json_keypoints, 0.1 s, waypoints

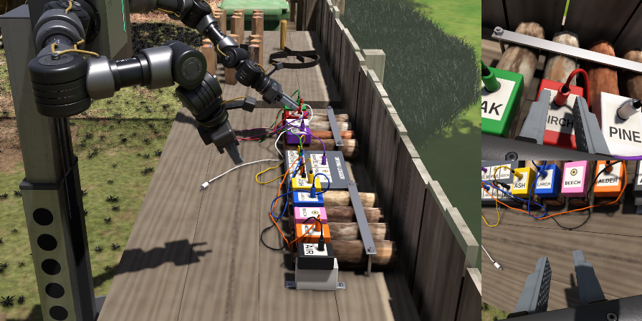R 478 -401 1145, 33 41 -85, 33 -89 -31, 27. L 657 407 979, 81 0 -59, 0 -100 0, 27. Base. Camera 537 -1652 1701, -3 91 -42, 100 4 0
{"right": {"points": [438.1, -450.6, 1246.8, 470.3, -380.3, 1152.1, 485.7, -421.9, 1138.0]}, "left": {"points": [559.7, 406.9, 1048.9, 656.9, 383.9, 978.6, 656.7, 430.4, 978.5]}, "base": [0.0, 0.0, 0.000]}

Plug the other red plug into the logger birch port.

{"right": {"points": [436.8, -450.3, 1246.7, 470.1, -380.1, 1152.2, 485.3, -421.7, 1138.1]}, "left": {"points": [536.9, 406.8, 1070.3, 634.2, 383.6, 1000.1, 634.1, 430.1, 1000.0]}, "base": [0.0, 0.0, 0.001]}
